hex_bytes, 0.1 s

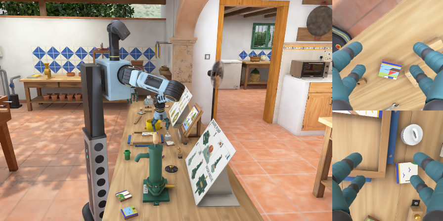R -30 595 1589, 2 97 24, 98 -6 18, 67, tips 19 -41 131, 19 42 131, -19 42 131, -19 -42 131. L -313 595 2298, 0 100 -1, 52 1 86, 66, tips 19 41 131, 19 -41 131, -19 -41 131, -19 41 131. Base. Camera 706, 0 29 96, 100 -1 0

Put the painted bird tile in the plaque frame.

72789F7C484A8667E066180080080080080080080080080080080080080080080080080080066E800800800800800800800800800800800800800800800
